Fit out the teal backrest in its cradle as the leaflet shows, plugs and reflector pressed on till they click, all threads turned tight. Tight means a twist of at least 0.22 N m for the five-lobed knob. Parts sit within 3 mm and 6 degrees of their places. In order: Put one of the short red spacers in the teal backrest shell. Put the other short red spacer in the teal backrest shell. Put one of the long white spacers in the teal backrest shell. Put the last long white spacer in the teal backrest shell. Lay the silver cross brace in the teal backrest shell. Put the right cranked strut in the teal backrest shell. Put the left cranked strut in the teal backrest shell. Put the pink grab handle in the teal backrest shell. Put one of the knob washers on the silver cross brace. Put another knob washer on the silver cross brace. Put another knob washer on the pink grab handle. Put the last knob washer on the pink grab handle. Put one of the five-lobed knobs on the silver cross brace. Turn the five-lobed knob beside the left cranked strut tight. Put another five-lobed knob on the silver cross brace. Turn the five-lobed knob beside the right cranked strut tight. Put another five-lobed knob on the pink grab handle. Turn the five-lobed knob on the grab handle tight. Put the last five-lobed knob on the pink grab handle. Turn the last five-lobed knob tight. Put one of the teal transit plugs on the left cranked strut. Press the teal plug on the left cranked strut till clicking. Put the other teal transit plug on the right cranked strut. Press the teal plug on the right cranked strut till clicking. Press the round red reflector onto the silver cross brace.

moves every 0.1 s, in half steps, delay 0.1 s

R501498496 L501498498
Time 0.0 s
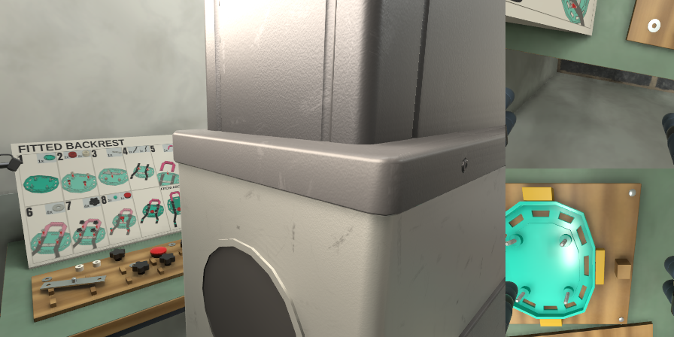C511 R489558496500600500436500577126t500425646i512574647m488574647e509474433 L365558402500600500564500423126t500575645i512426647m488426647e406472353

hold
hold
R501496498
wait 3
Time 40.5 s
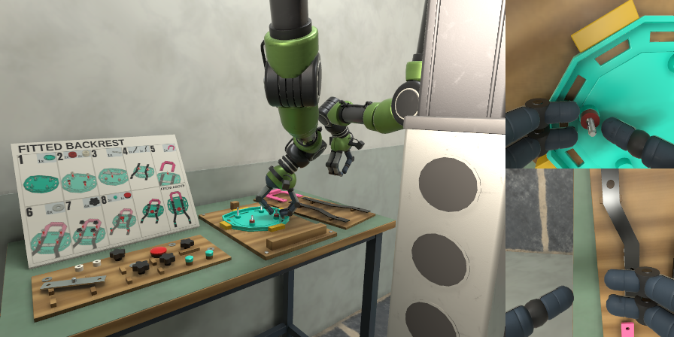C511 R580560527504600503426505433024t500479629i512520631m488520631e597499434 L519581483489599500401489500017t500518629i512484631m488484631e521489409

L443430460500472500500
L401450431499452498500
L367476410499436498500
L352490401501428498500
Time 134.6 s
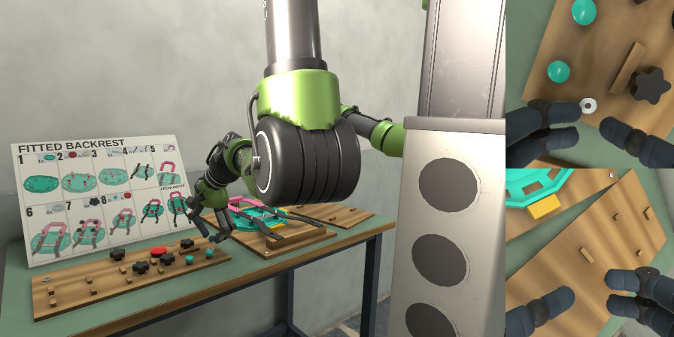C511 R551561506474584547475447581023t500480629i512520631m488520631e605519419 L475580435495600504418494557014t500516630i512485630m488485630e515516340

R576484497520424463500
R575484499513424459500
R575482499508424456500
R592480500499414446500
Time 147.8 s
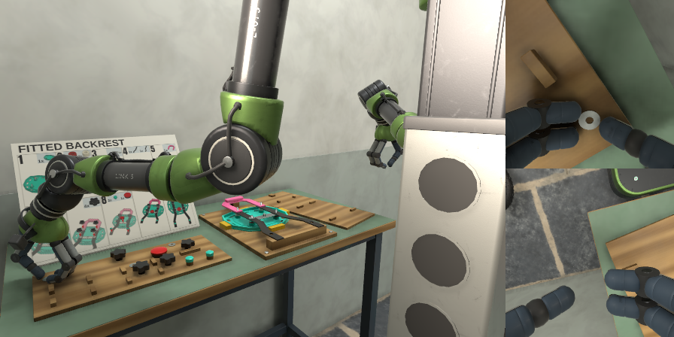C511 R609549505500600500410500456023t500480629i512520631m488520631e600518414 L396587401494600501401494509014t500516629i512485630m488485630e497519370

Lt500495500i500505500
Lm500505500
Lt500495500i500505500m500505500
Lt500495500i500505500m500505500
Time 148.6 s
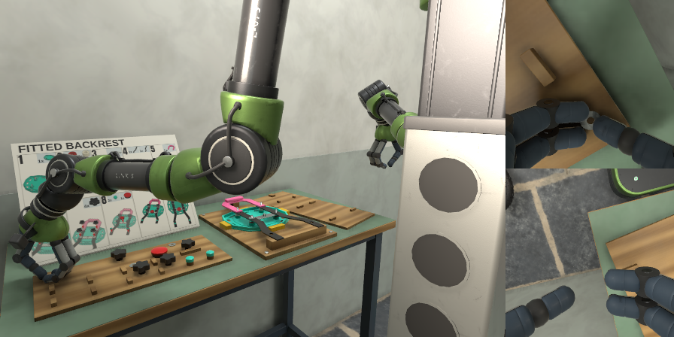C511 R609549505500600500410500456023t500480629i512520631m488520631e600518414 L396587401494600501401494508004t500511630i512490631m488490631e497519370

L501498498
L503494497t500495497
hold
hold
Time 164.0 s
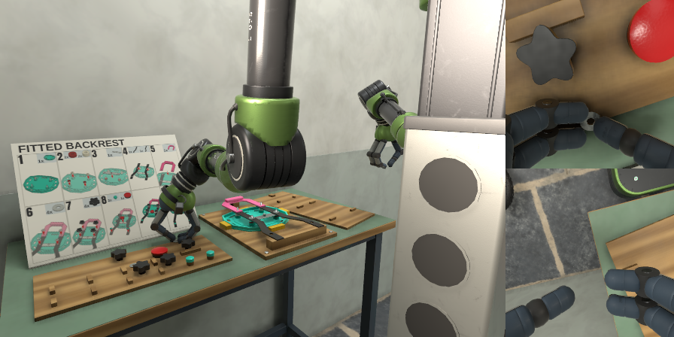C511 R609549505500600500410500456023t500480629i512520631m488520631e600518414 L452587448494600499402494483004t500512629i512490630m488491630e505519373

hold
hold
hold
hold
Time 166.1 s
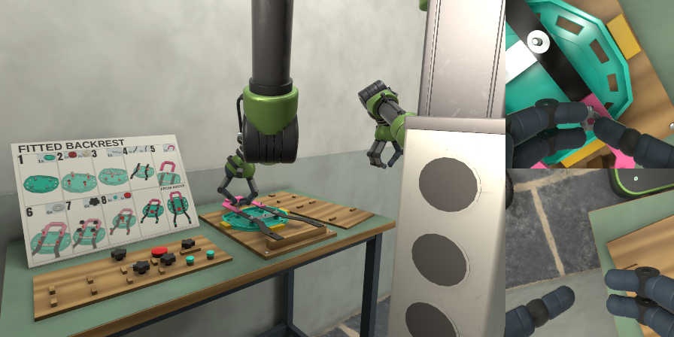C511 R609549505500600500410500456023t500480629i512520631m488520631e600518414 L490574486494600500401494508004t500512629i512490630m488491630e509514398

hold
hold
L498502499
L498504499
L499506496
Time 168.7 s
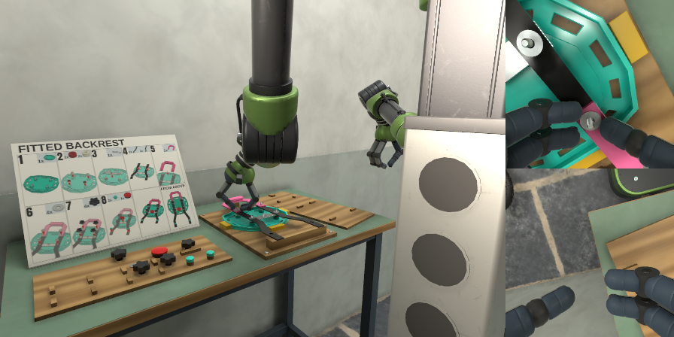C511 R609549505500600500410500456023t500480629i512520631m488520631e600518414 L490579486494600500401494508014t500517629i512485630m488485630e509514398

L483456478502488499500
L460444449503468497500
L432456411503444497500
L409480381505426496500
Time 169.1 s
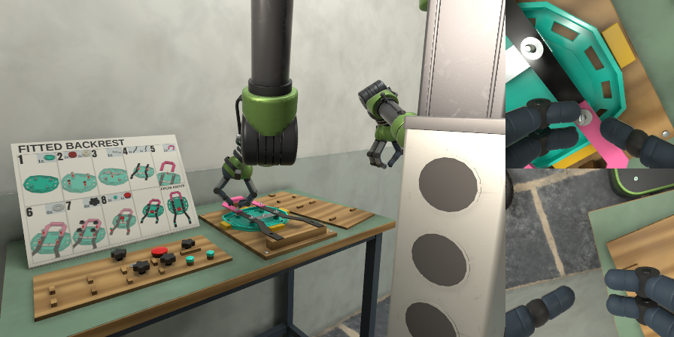C511 R609549505500600500410500456023t500480629i512520631m488520631e600518414 L486572481495600501400495498015t500517629i512485630m488484630e507516393

L398494365505416496500
L395498360505412496500
L395500360506412498500
L395500360508414500500
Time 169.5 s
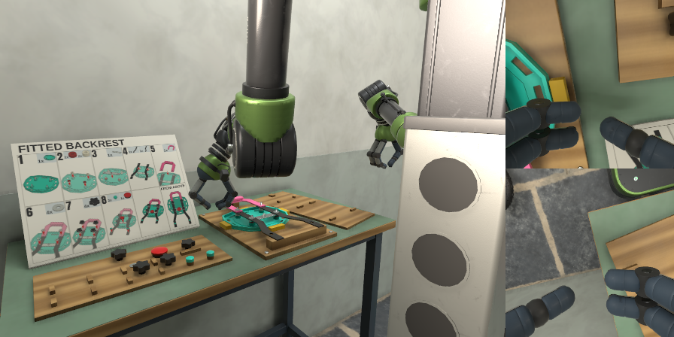C511 R609549505500600500410500456023t500480629i512520631m488520631e600518414 L470571459497600503412499452015t500517629i512485630m488484630e504518381

L395502360513416502500
L394500358516418504500
L394500358518420505500
L400508365514422506500
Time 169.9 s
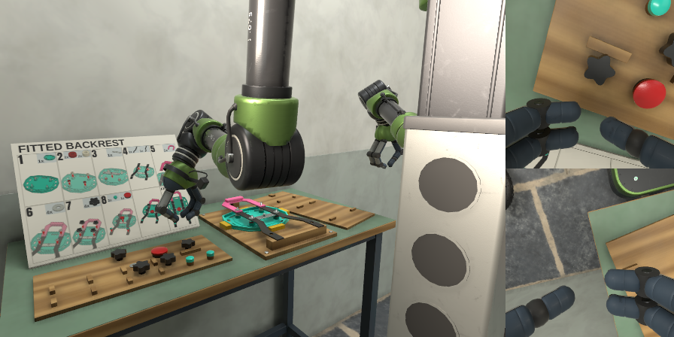C511 R609549505500600500410500456023t500480629i512520631m488520631e600518414 L452571436494599509445504417015t500517629i512485630m488484630e506520369

L408522379510426505500
L429538406501438502500
L454552443493454496500
L478548473488472493500
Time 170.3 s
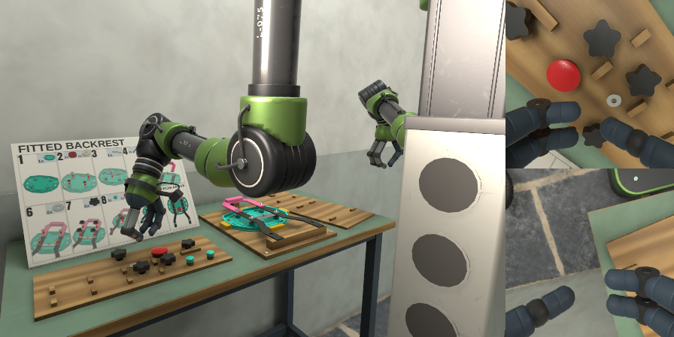C511 R609549505500600500410500456023t500480629i512520631m488520631e600518415 L437575417489599510483508402015t500517629i512485630m488484630e506520368

L493532492
L499512496
hold
L501498498
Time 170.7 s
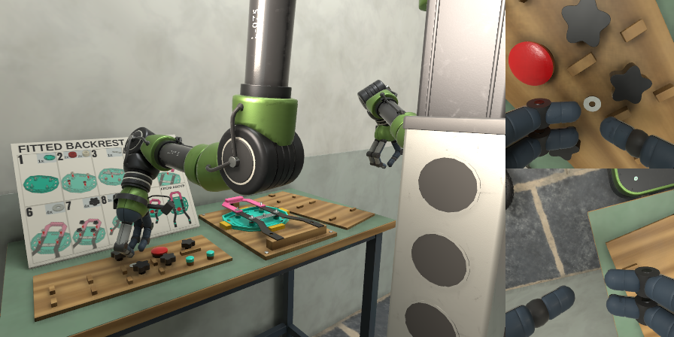C511 R609549505500600500410500456023t500480629i512520631m488520631e600518414 L435580415491599505491504400015t500517629i512485630m488484630e504519370

hold
hold
L500502500499506498500
L499506498499512496500
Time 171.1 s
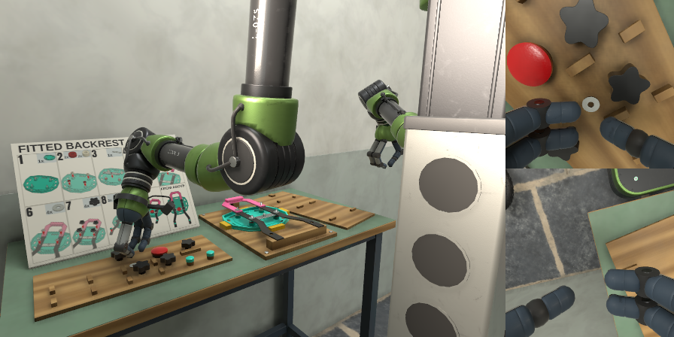C511 R609549505500600500410500456023t500480629i512520631m488520631e600518414 L436580415491599505491504400015t500517629i512485630m488484630e504519370

L499516498496512493500
L498526499491506492500
L498534499486496489500
L498536501482488489500
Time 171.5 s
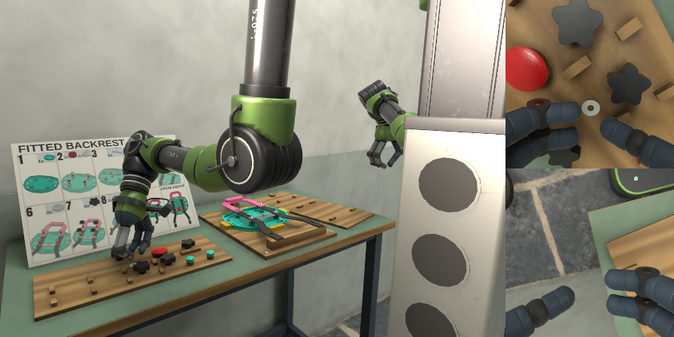C511 R609549505500600500410500456023t500480629i512520631m488520631e600518414 L435583415495600502486501401015t500517629i512485630m488484630e502519373

L500526500485488492500
L502514499
hold
Lt500496500i500504500m500504500
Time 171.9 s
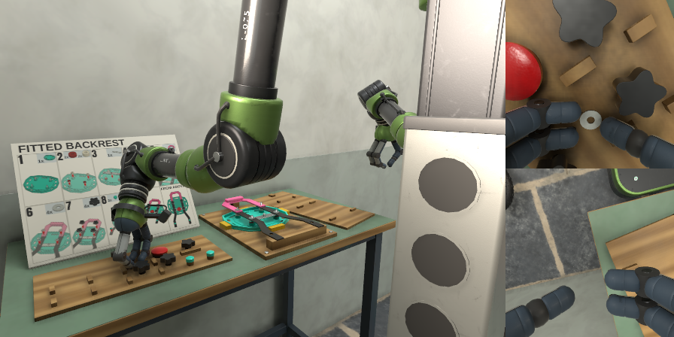C511 R609549505500600500410500456023t500480629i512520631m488520631e600518414 L435587415499600494492494401015t500517629i512485630m488485630e498519376

Lt500495500
Li500504500m500504500
Lt500495500i500504500m500504500
Lt500495500i500504500m500504500
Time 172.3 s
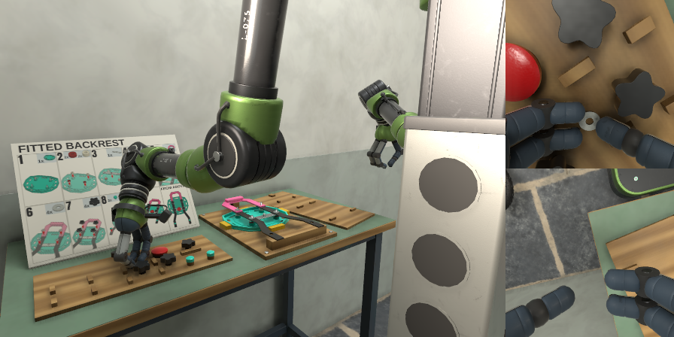C511 R609549505500600500410500456023t500480629i512520631m488520631e600518414 L435587415499600494492494401007t500513629i512489630m488488630e498519376

Li500504500m500504500
Lt500501500i500505500m500505500
Lm500506500
Lt500499499i500503499m500503499
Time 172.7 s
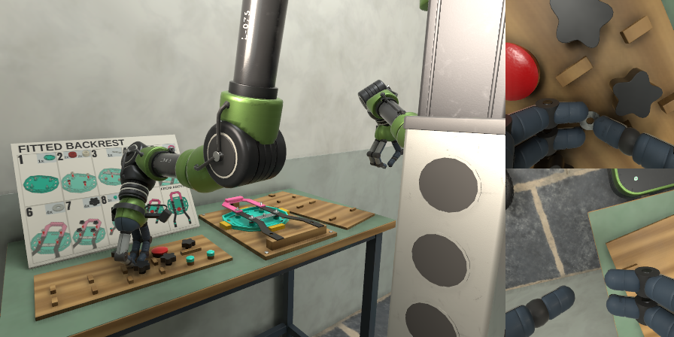C511 R609549505500600500410500456023t500480629i512520631m488520631e600518414 L435587415499600494492494401004t500512630i512491631m488491631e498519377

Lt500496498
Lt500493497i500502498m500502498
Lt500492496i500504497m500504497
hold
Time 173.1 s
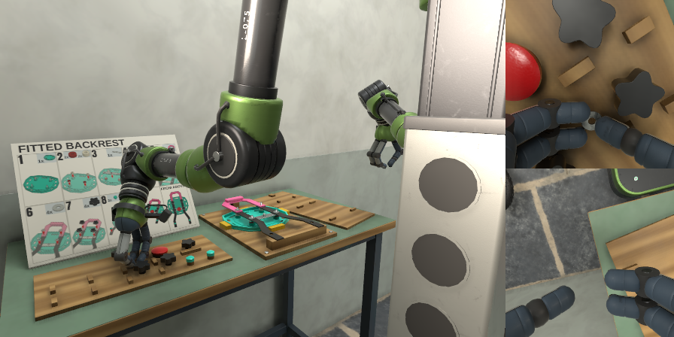C511 R609549505500600500410500456023t500480629i512520631m488520631e600518414 L435587415499600494492494401004t500513630i512491631m488491631e498519376

L501500498
L501496498
hold
hold
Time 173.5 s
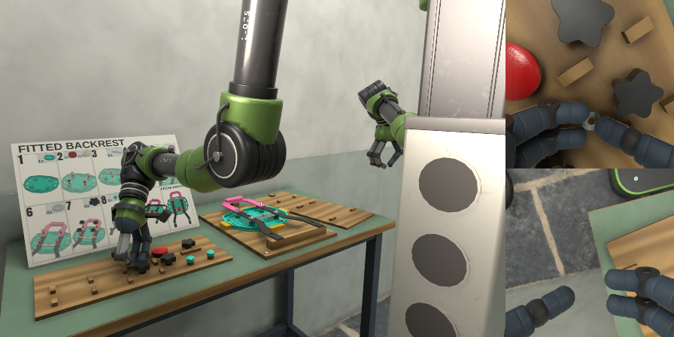C511 R609549505500600500410500456023t500480629i512520631m488520631e600518414 L435587415499600494492494401004t500513630i512491631m488491631e498519376

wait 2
L500498500
L502480499507506504500
L504446501520516513500
L521420515535516521500
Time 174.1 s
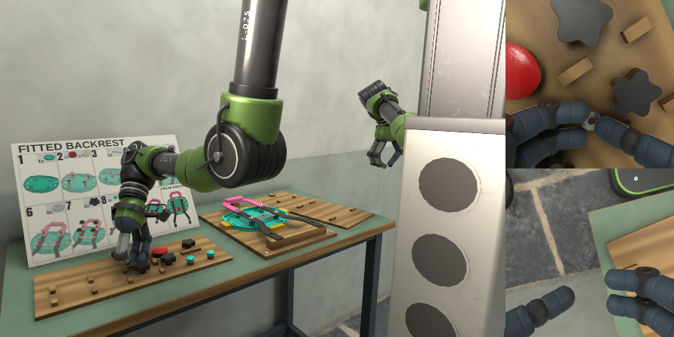C511 R609549505500600500410500456023t500480629i512520631m488520631e600518414 L435585415498600496490496401004t500513630i512491631m488491631e500519374

L548410542547506526500
L578428575552488522500
L598456601555468511500
L606484615554452499500
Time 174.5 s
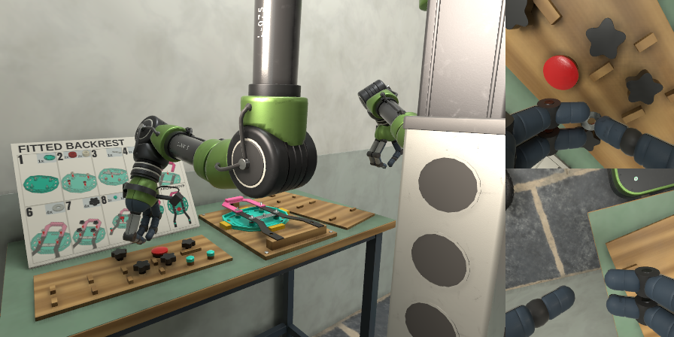C511 R609549504500600500410500456023t500480629i512520631m488520631e600518414 L443572424485596522488520403004t500513630i512491631m488491631e511519363

L610498620552438487500
L612502621545430476500
L613500623537424468500
L611500624524422460500
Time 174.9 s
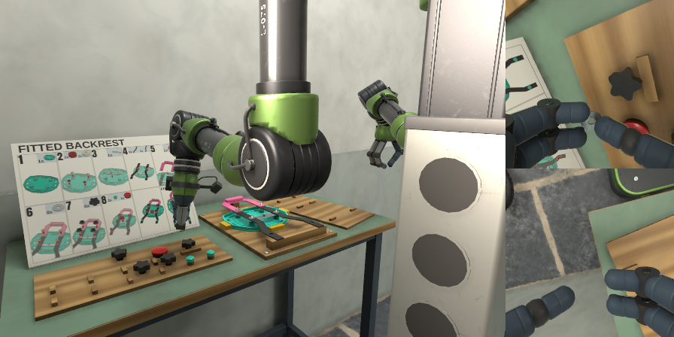C511 R609549505500600500410500456023t500480629i512520631m488520631e600518415 L461571445479588542523546414004t500513630i512491631m488491631e510519362

L612500626511420453500
L610500628498424451500
L611498630485430448500
L611498630471440452500
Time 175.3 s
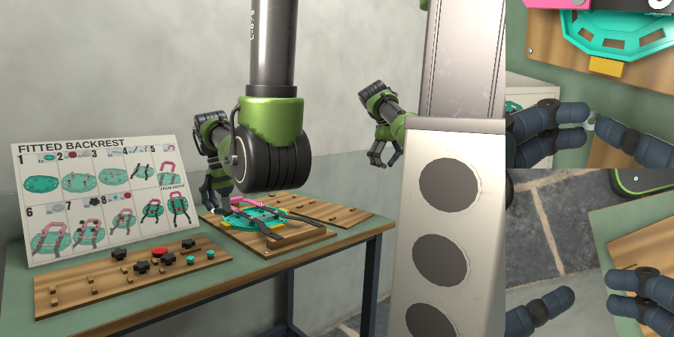C511 R609549505500600500410500456023t500480629i512520631m488520631e600518414 L480571466482591538568540438004t500513630i512491631m488491631e504519377

L609498631460450455500
L605498624451464462500
L596496614452480470500
L582498595458492477500
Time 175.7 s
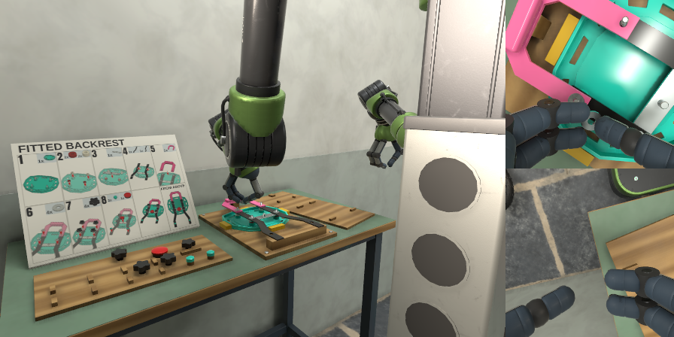C511 R609549505500600500410501456023t500480629i512520631m488520631e600518414 L498571487498599513589508455004t500512630i512491631m488491631e500510407

L559510568473496485500
L539522541488494493500
hold
L507510504
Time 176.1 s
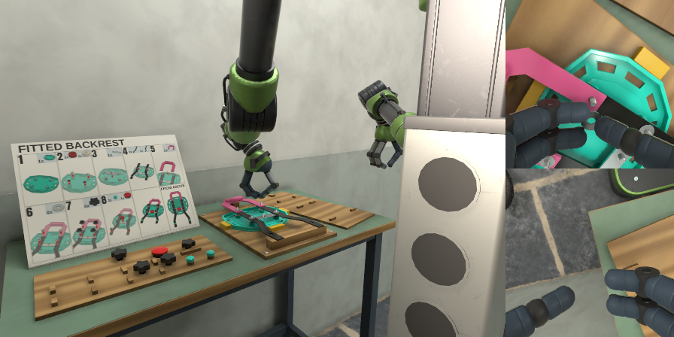C511 R609549505500600500410500456023t500480629i512520631m488520631e600518414 L508574499505600497591494458004t500512630i512491631m488491631e500500424

hold
hold
L498500499500500500500
hold
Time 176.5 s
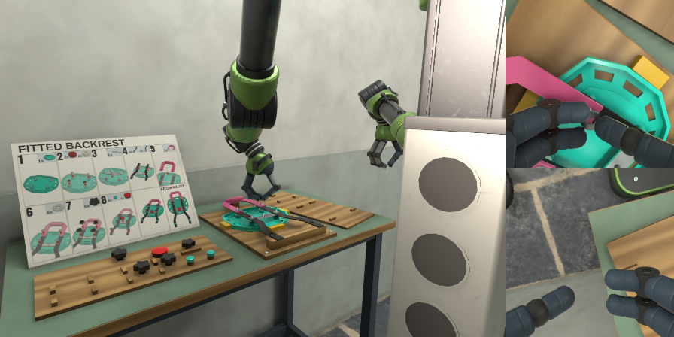C511 R609549505500600500410500456023t500480629i512520631m488520631e600518414 L509574499505600498591494458004t500512630i512491631m488491631e500500424

hold
hold
hold
L499500496
L499504496
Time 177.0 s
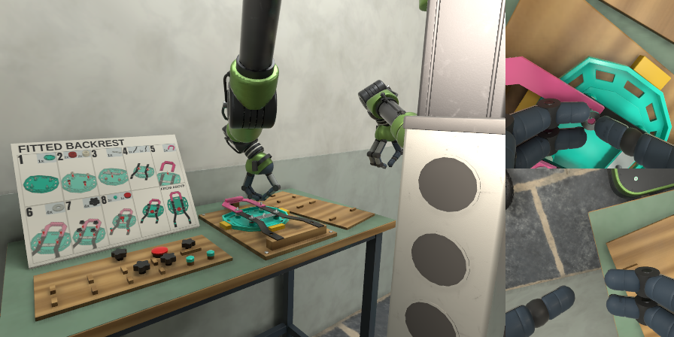C511 R609549505500600500410500456023t500480629i512520631m488520631e600518414 L508575499505600498591494458004t500512630i512491631m488491631e500500424

L499508496
L501508498
L501508498
L501508498
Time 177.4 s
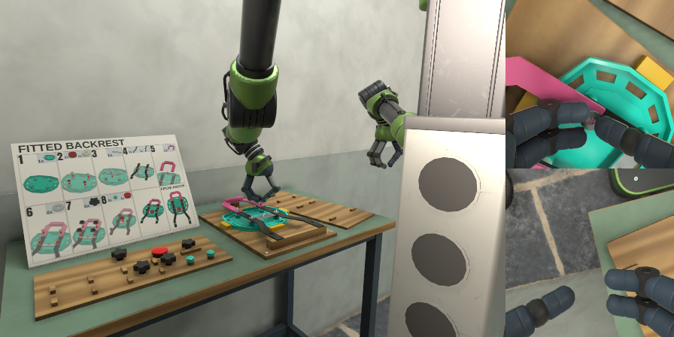C511 R609549505500600500410500456023t500480629i512520631m488520631e600518414 L508576499505600498591494458004t500512630i512491631m488491631e500499424

L499510498
L499510498
L499510498
hold
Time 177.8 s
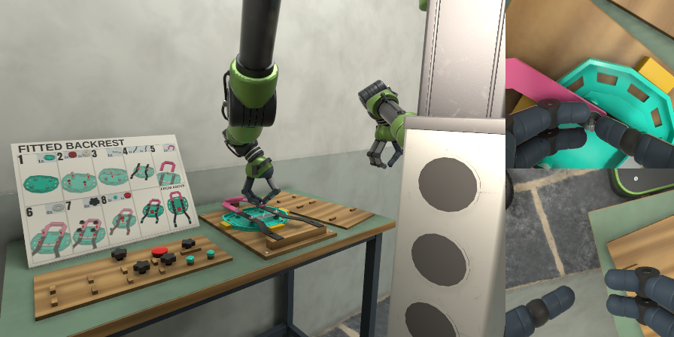C511 R609549505500600500410500456023t500480629i512520631m488520631e600518414 L508578499505600498591494458004t500513630i512491631m488491631e500499425

L499502496
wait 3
Li500504498m500504498
Lt500494497i500503498m500503498
Lt500499498i500498499m500498499
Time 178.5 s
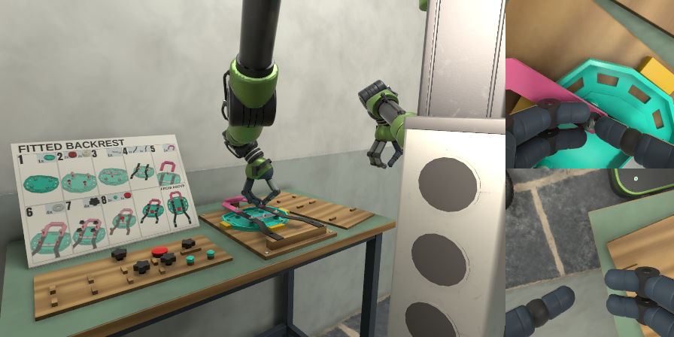C511 R609549505500600500410500456023t500480629i512520631m488520631e600518414 L508578499505600498591494458004t500513630i512491631m488491631e500499425

Lt500503500i500494500m500494500
Lt500505500i500493500m500494500
Lm500495500
hold
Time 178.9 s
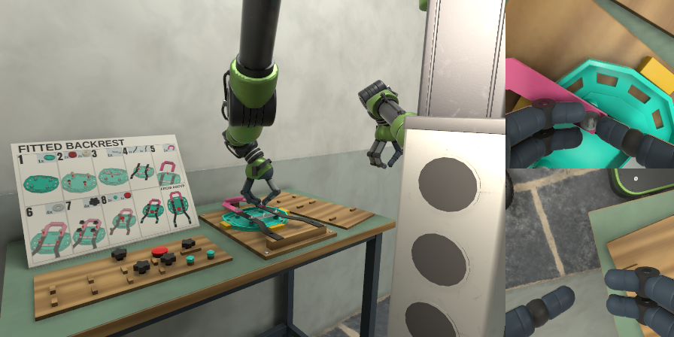C511 R609549505500600500410500456023t500480629i512520631m488520631e600518414 L508578499505600498591494458013t500516629i512486630m488486630e500499425

Lm500499500
Lt500502500i500498500m500498500
L493478492500494500500t500509500i500491500m500491500
L479450479500486500500
L449444452500466500500
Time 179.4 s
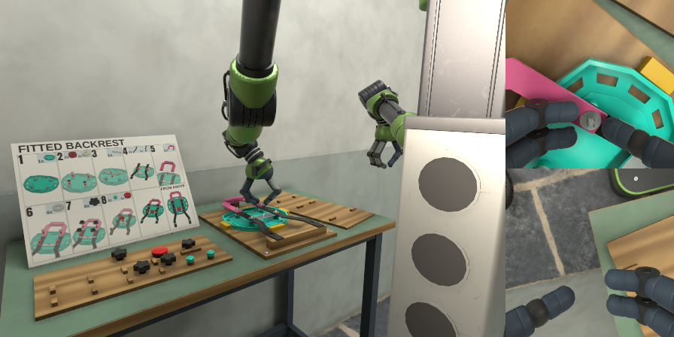C511 R609549505500600500410500456023t500480629i512520631m488520631e600518414 L508577498505600498591494460025t500522630i512479631m488480630e500501423

L416462420501444502500
L390484395501426502500
L378496383501418502500
L376498382501416502500
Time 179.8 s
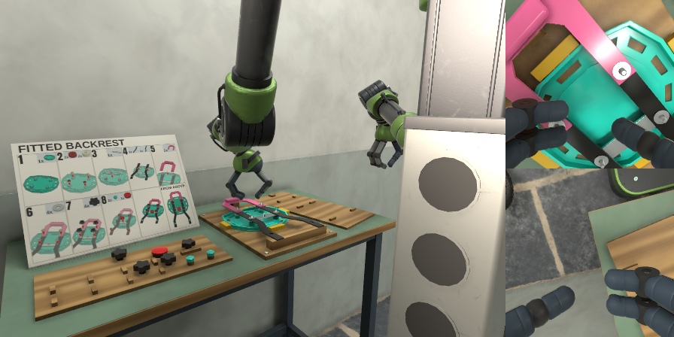C511 R609549505500600500410500456023t500480629i512520631m488520631e600518414 L494571486505600500599495490033t500526630i512475631m488475630e497512402

L377500384499414502500
L377500386499414502500
L377500386497414503500
L377500386497416505500
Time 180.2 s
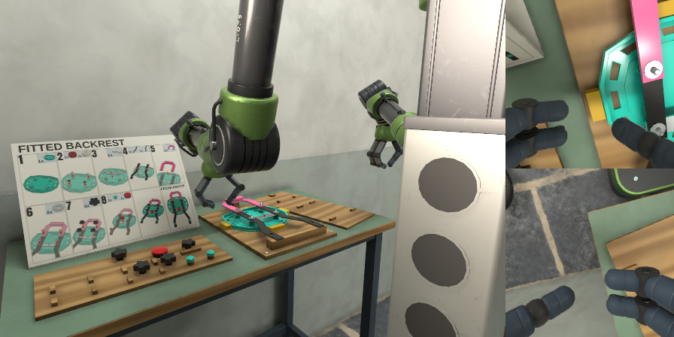C511 R609549505500600500410500456023t500480629i512520631m488520631e600518414 L473571467504600502592495539033t500526630i512475631m488475630e498518382

L377500386497416505500
L377500384497416505500
L377500386497416503500
L377500386497416503500
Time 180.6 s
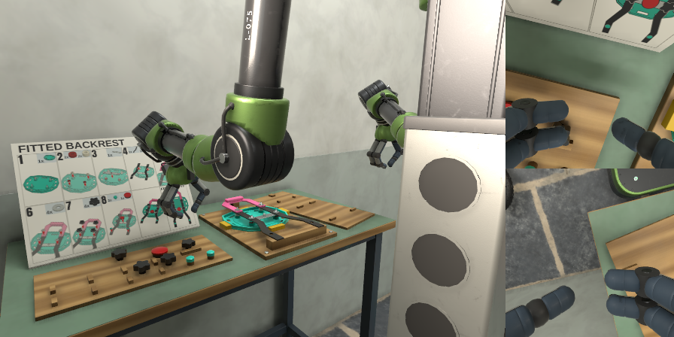C511 R609549505500600500410500456023t500480629i512520631m488520631e600518414 L452571448502600502562497578034t500526630i512475631m488475630e502519372

L375500386497416503500
L385512392497420503500
L397526405497428503500
L425542430497448503500
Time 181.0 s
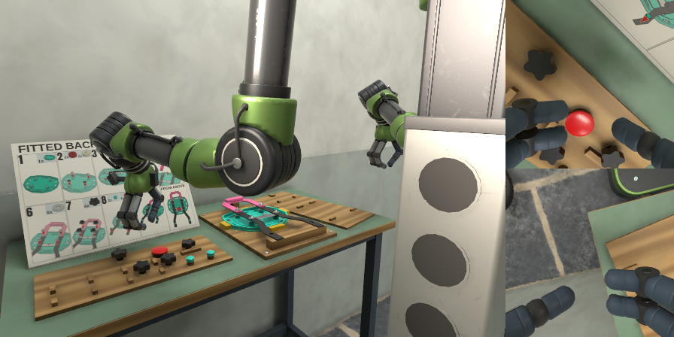C511 R609549505500600500410500456023t500480629i512520631m488520631e600518414 L430572427501600501514499599034t500526630i512475631m488475630e503519369

L455552459497470503500
L480544483
L494528493
L499510498
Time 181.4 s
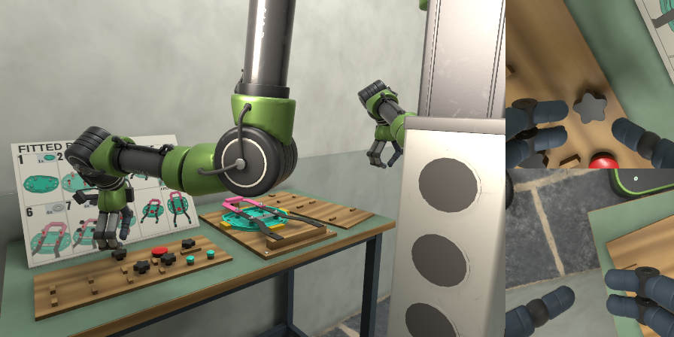C511 R609549505500600500410500456023t500480629i512520631m488520631e600518415 L424579422500600500501500600034t500526630i512475631m488475630e502519369

L502502499500500500500
L502498499
hold
L500502500
L503514503500502500500
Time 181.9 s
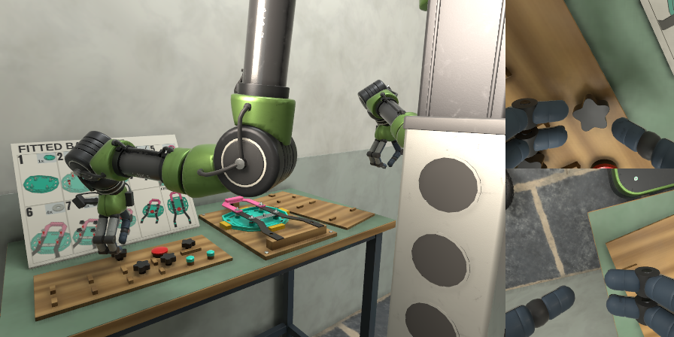C511 R609549505500600500410500456023t500480629i512520631m488520631e600518414 L424580422500600500501500600034t500526630i512475631m488475630e502519369

L506526505500504500500
L506532505
L504530501
L502520499
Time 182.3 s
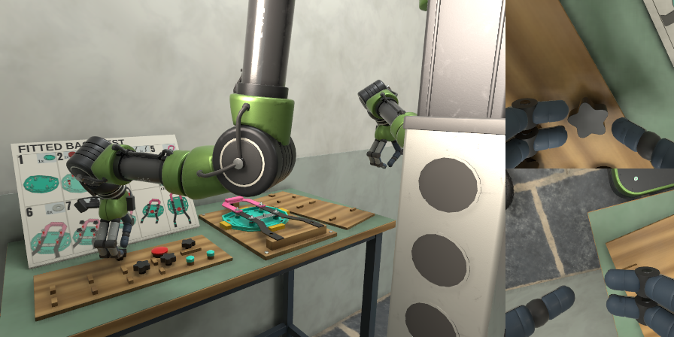C511 R609549505500600500410500456023t500480629i512520631m488520631e600518414 L425584423500600500503500600034t500526630i512475631m488475630e502519369

hold
hold
Lt500495500i500505500m500505500
hold
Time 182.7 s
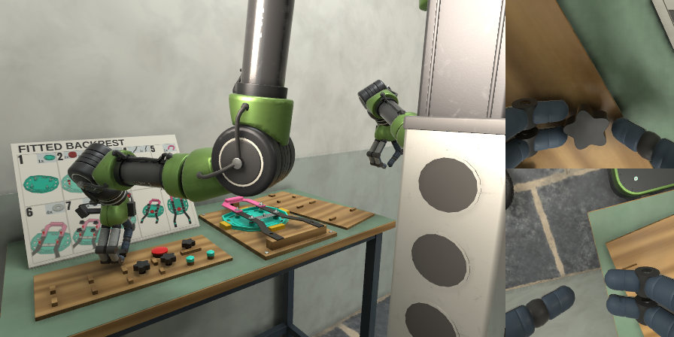C511 R609549505500600500410500456023t500480629i512520631m488520631e600518414 L425586423500600500503500600032t500525630i512476631m488476630e502519369

Lt500495500i500505500m500505500
Lt500495500i500505500m500505500
Lt500495500i500505500m500505500
Lt500499500i500505500m500505500
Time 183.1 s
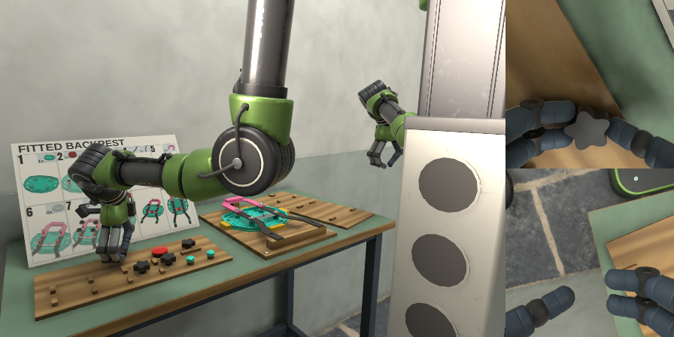C511 R609549505500600500410500456023t500480629i512520631m488520631e600518414 L425586423500600500503500600021t500519630i512481631m488482630e502519369

Li500505500m500501500
Lt500497498i500501499m500501499
Lt500493496i500502498m500502498
Lt500490495i500504497m500505497
